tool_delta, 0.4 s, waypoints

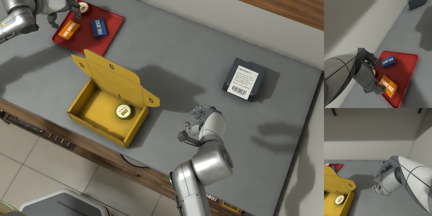R 78 977 350, -45 82 36, 63 1 77, 22, tips 15 32 134, 25 70 136, 6 70 135, -11 70 131. L -363 1142 799, 4 99 10, -84 9 -53, 70, tips 12 -8 134, 25 -94 136, 6 -94 135, -11 -95 132. Base. Camera 1253, -1 93 37, 100 1 0

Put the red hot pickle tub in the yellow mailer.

R500500500500500500499t500500499i500501500m500500500r500500500 L417411529501496443499t500500500i499499500m500500500r500500500 B500500500
